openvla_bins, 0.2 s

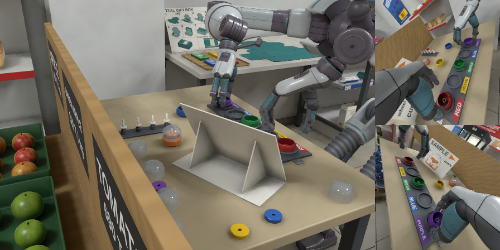R 129 -92 1229, -1 91 42, -43 38 -82, 49, tips 22 23 153, 30 93 154, 6 92 154. L 269 -1 933, -1 90 43, 97 12 -23, 68, tips 21 -14 153, 30 -101 155, 6 -102 155. Base. Camera 477, 1 -90 -43

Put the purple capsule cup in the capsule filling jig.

128 129 128 128 128 128 100 127 118 130 128 135 129 128 131 129 120 126 132 128 125 127 146 128 128 128 128 128 128 128 128 128 128 128 128
